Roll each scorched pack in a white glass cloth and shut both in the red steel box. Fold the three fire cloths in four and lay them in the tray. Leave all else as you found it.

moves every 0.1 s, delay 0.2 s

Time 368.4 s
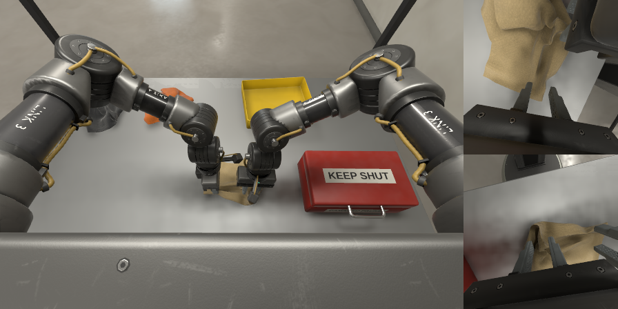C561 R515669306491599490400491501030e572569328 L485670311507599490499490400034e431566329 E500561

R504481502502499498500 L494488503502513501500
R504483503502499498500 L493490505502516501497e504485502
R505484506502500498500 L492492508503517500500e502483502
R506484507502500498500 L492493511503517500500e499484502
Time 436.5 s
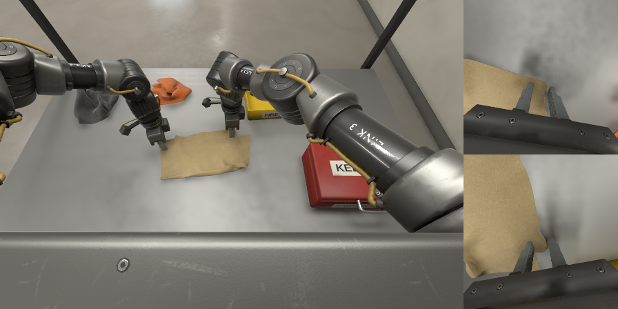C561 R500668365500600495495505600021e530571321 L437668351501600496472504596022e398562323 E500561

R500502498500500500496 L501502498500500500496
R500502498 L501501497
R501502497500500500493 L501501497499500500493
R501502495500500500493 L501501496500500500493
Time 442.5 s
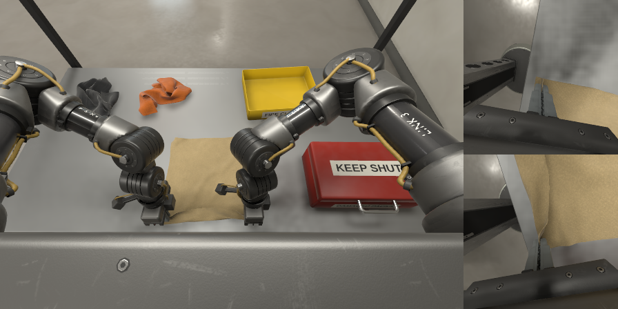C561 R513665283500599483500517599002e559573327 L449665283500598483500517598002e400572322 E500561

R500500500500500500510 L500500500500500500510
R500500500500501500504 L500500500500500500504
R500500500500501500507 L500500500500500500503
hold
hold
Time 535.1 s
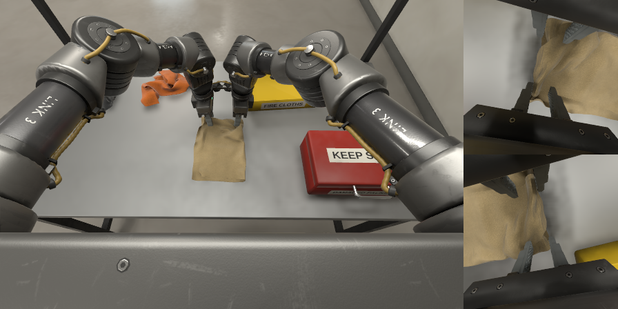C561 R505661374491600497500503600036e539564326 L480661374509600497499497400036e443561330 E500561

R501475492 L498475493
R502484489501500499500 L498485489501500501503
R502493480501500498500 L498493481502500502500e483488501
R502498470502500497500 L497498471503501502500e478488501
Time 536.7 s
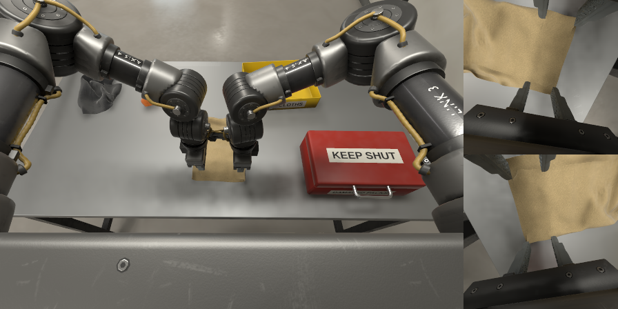C561 R507654322500600507501493600042e558556330 L476654323501600507496507400042e425552331 E500561

R500515488 L500514489
R500510493 L500510493
hold
L500502499
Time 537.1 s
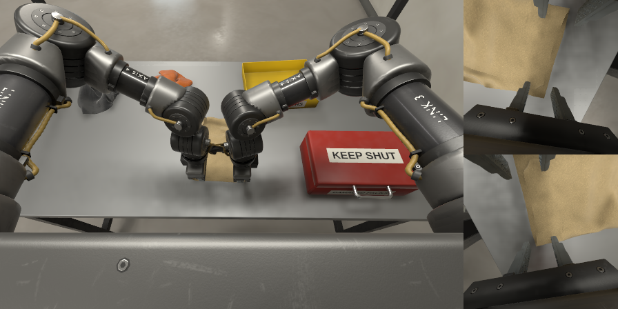C561 R507659316500600507501493600042e557562329 L476659318501600506496506400042e427557330 E500561

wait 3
R500502500 L500502499
R500505500 L501504499
R499509500 L501508500500499500500
R499511500 L501511500
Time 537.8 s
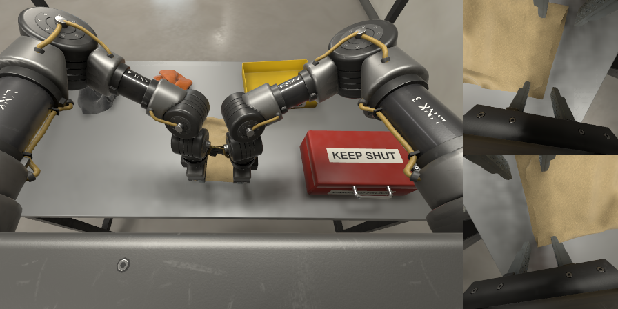C561 R507660316500600507501493600042e557562329 L476660318501600506496506400042e427558330 E500561

R499511500e496506499 L501512500500499500500e506507498
R499510501 L501511499500499500500e506506499
R499509500 L500508500e503505499
R500508500 L500507500e500506499
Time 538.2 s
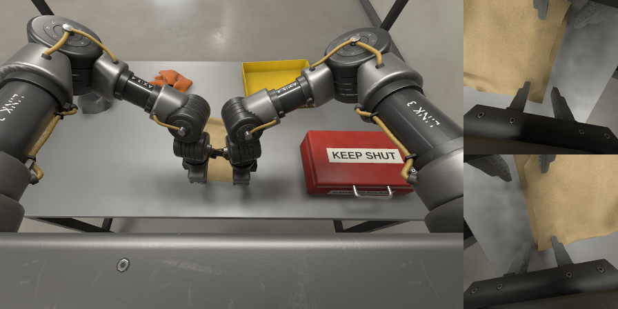C561 R506664316500600507501493600042e556565328 L476664318500600506497506400042e428561330 E500561

R500506499 L500505501e500505499
R500504500 L500505500
R500502500
R500501500
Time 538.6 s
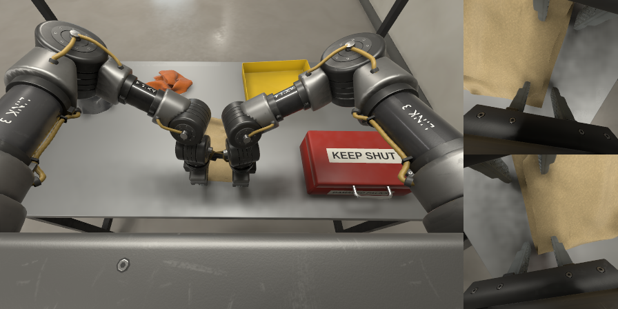C561 R506667317500600506501494600042e556567328 L476667318500600506497506400042e428563330 E500561

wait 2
R500501501500500500497 L500501501500500500497
R500501502500500500493 L500501502500500500493
R500501503
R500501503500500500496 L500501503501500500489
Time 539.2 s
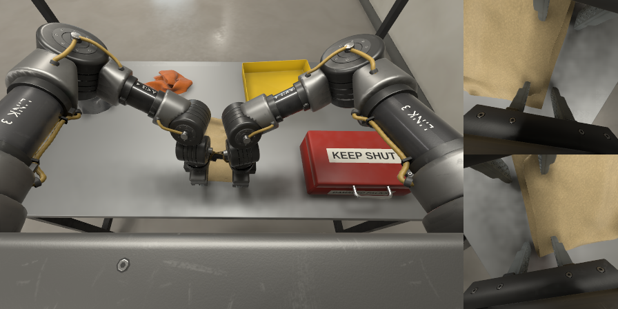C561 R506668317500600507501493600035e556567328 L476668318500600506497506400042e428563330 E500561

L500500503
R500500503500500500496 L500500503500500500496
R500500503 L500500503
R500501503500500500495 L500500503500500500496
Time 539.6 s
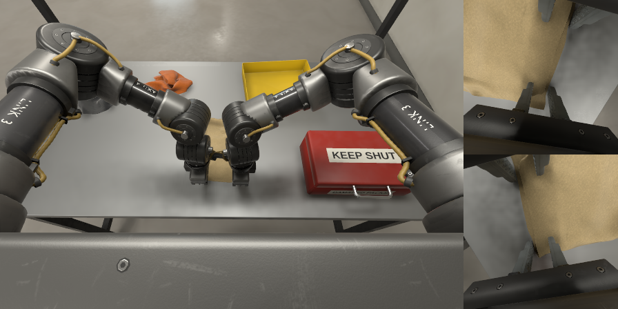C561 R506668318500600506501494600027e556567328 L476668319500600507497507400026e428563330 E500561

R500501502
R501501502500500500496 L500501502500500500495
R501501502 L500501502
R501501502500500500495 L500501503500500500495
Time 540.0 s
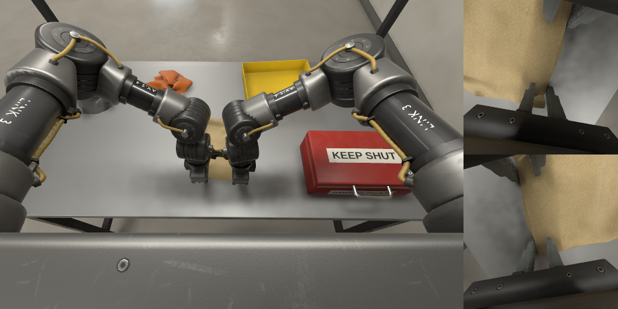C561 R506668319500600507501493600019e556567328 L476667320500600507497507400018e428563330 E500561

R500501503 L500501503
R500501503500500500493 L500501503500500500493
R500501504500500500493 L500501504500500500493
R501501504 L499502504
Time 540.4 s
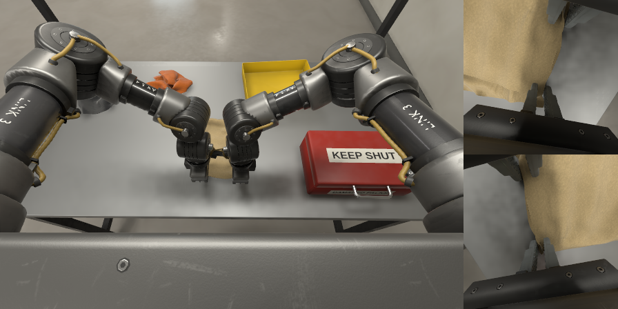C561 R506667320500600507501493600008e556567328 L476667321501600507497507400010e428563330 E500561

L499502504
hold
R501501501
hold
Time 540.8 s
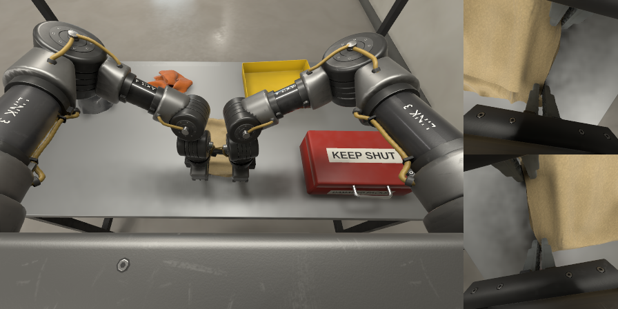C561 R506667321500600507501493600006e557567329 L477667322501600507497507400008e427563330 E500561

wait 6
R501500501 L499501500
R501499501 L499500500
R501498500 L499499501
R501496500 L499496501
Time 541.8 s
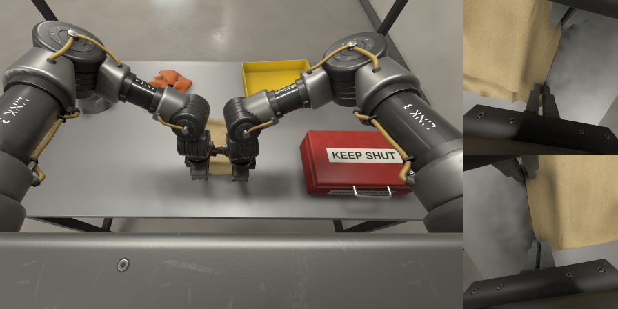C561 R506667321500600507501493600005e557566329 L477667322501600507497507400008e427562330 E500561

R500493501500500500495 L499493501
R500490501 L499490501
R500488501 L499489501500500500495
R500490500 L500490500
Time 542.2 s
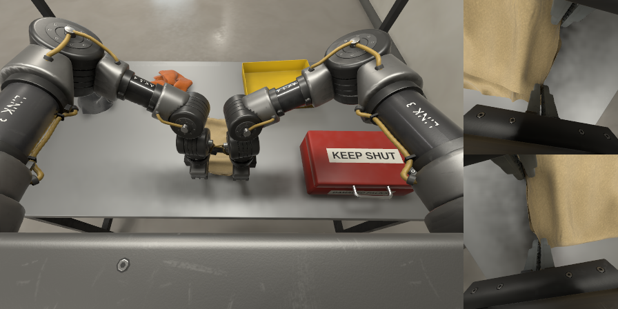C561 R506665321500600507501493600003e557565329 L476664322501600507497507400005e427560330 E500561

R500493500 L500493500
R500496500
hold
hold
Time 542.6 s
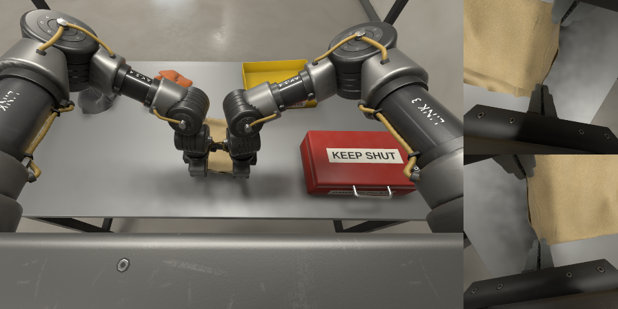C561 R506661321500600507501493600003e558562329 L476661323501600507497507400002e427558330 E500561

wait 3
R499496500 L501496501
R500492501500500501500 L501491502500500499500
R500483504500501502500 L501482504500500498500
R501476506500501503500 L500476505500501497500
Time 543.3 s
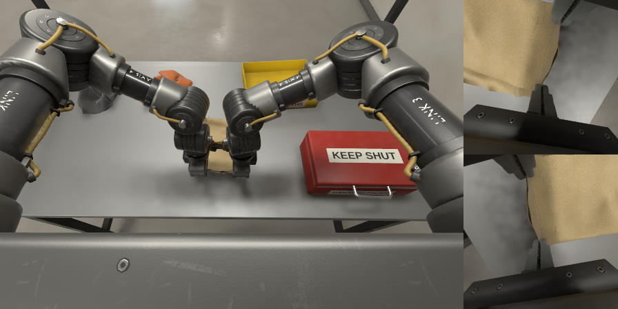C561 R506661321500600507501493600003e557562329 L476661323501600507497507400002e427558330 E500561

R501471507500501504500e514476503 L501471506500501496500e486476500
R502469508500501504500 L501469507500501496500
R502467509501501504500 L502467508501500496500
R503466510502501503500 L502466509501500497500
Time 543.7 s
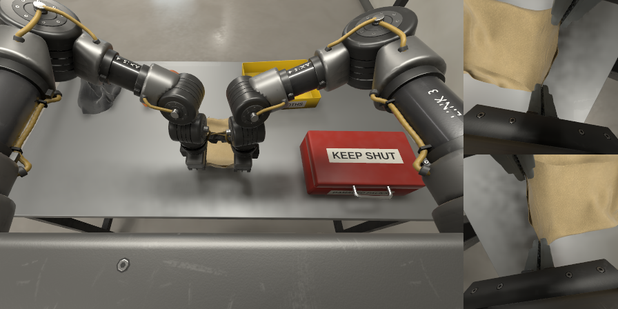C561 R507653323496600507502493600003e562556330 L477653325504600507497507400002e423551330 E500561

R503465512503499502500 L502465511503499498500
R504463515504498501500 L503463513504498499500e499469497
R505462517504497500500 L504462514504497500500e502467497
R506461517504497500500 L507461513504497500500e505467496
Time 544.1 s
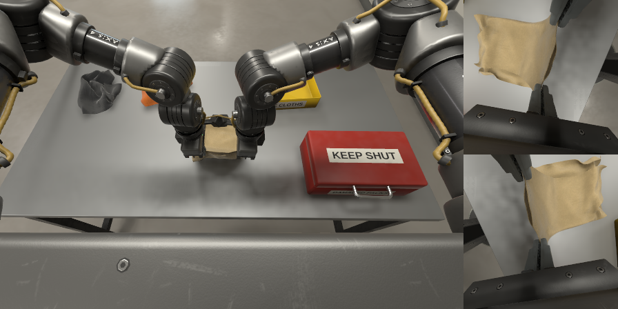C561 R508638328492599510502490599003e568543330 L477637329509599510498510401002e418538329 E500561

R507461515504497500500 L508461511505497500500e506469495
R507462512505497500500 L508462508505497500500e507469494
R508460510505495500500 L508460505504495500500
R508459507504494500500 L509459501504494501500
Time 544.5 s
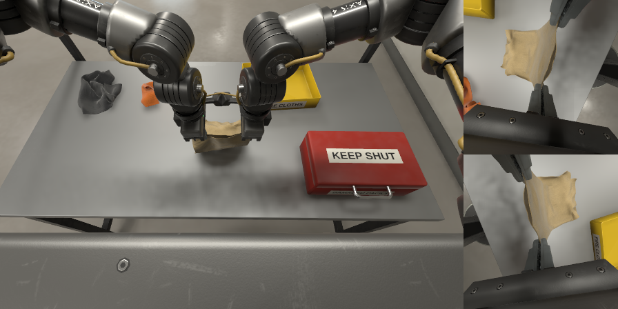C561 R510624334491599514499485599003e572534329 L480624333509599515501515401002e420529328 E500561

R510458505504493500500 L511459497504493501500
R511459503504493500500e517462486 L513459495504493501500
R513463503503493500500e517459483 L513463495503493500500
R512467502503493500500e517465483 L513467494503493500500e518465485
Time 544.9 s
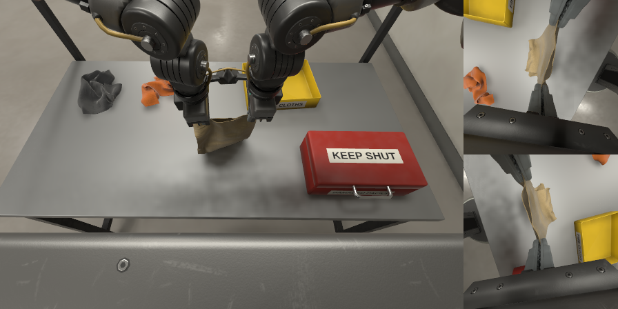C561 R514606337489597520490479597003e579518325 L484607334506597522510521403002e425513324 E500561

R511472500502493500500 L512472493502493500500e521464483
R511476499502493500500 L513476492502493501500e521469484
R512480498501493500500 L513480491501493500500e518479488
R512484497501494500500 L513484491501494500500
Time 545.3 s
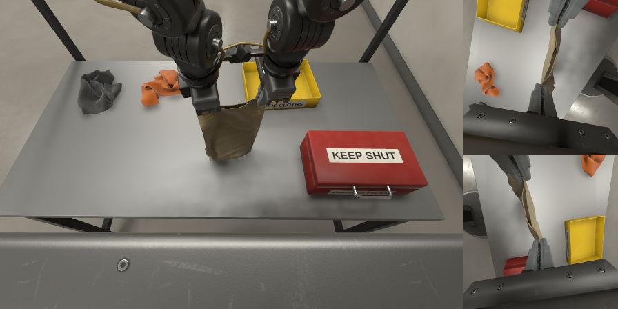C561 R518595338487597523482475595003e584509320 L488595332504597526518525405002e431502320 E500561

R508489497500495500500 L510489493500495500500
R505494498500497500500 L506494495500497500500
R502498499500498500500 L502498497500498500500
L500499499
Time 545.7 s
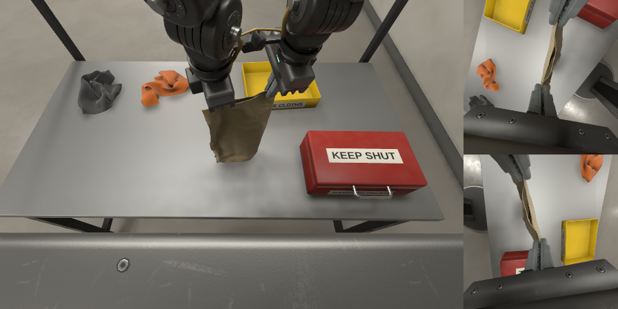C561 R522588336485596523474474593003e591505316 L493588328501596527526526407002e437495315 E500561

hold
hold
hold
L500500500
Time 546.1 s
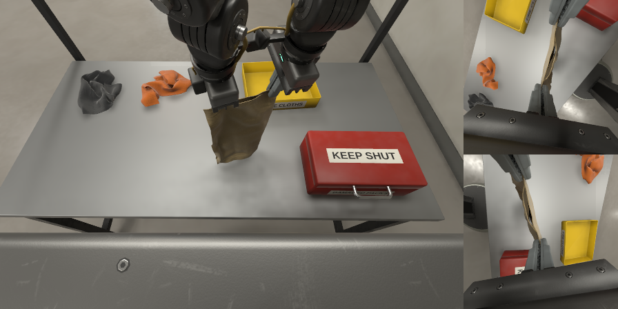C561 R523588336485596523473474593003e591505316 L494588328501596527527526407002e438495315 E500561

hold
B502500499
B510500494
B523500487
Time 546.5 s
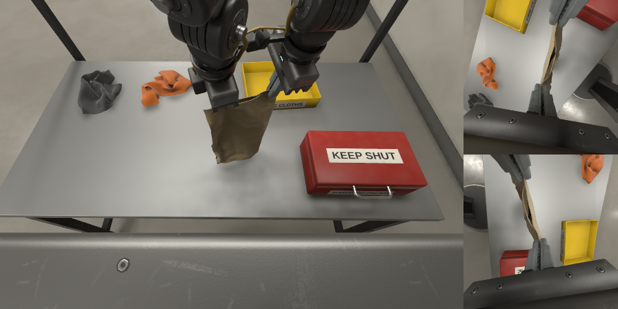C561 R523588336485596523473474593003e591505316 L494588328501596527527526407002e438495315 E500561

B537499478
B548499471
R502503506 L502503506 B556498468
R502501503 L502501503 B560498467
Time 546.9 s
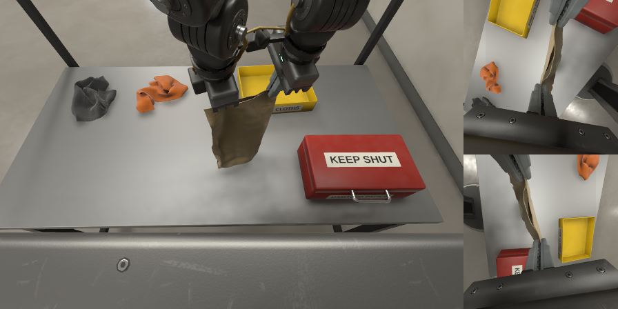C561 R523587337485596523473473593003e593505319 L494587328502596528527526407002e440495320 E500561

B560498467
B556498470
B549499473
B538499480
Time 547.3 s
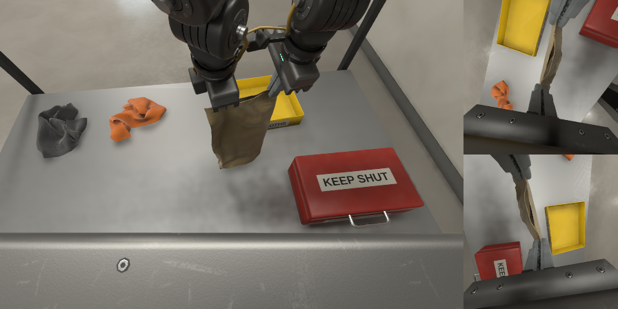C561 R523588336485596522473474593003e593505317 L494588328501596527527526407002e439495318 E500561

B525499486
R499498496 L499498496 B511500494
hold
hold
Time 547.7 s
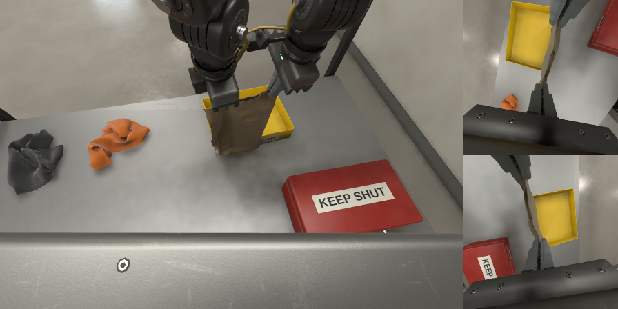C561 R523588336485596522473475593003e591505314 L494588327501596527527525407002e438495313 E500561

hold
hold
hold
hold
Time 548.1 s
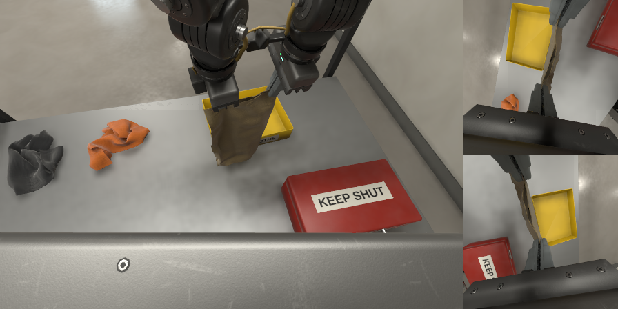C561 R523587337485596523473474593003e592505317 L494587328501596528527526407002e438495316 E500561

hold
hold
hold
hold
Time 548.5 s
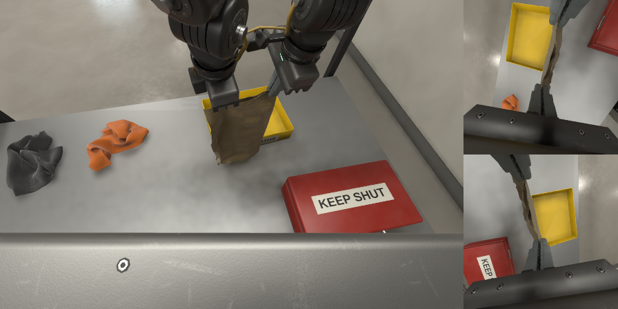C561 R523588336485596522473474593003e591505316 L494588328501596527527526407002e438495315 E500561

hold
hold
hold
hold
